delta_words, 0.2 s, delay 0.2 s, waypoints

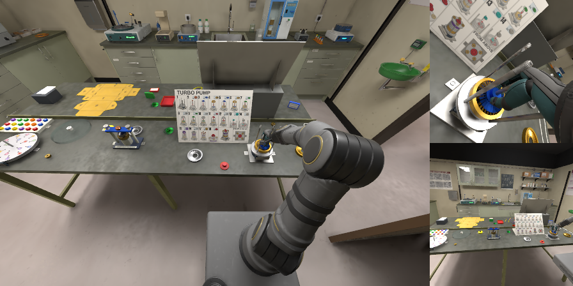R 265 588 496, 0 100 5, 2 -5 100, 17, tips 13 23 104, 18 54 105, 4 51 105. Base. Head 0 50. Camera 688, 0 77 64, 100 0 0

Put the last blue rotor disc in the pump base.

R right 0 close 15t501502500i500498500m499500500 B500499500 E503500
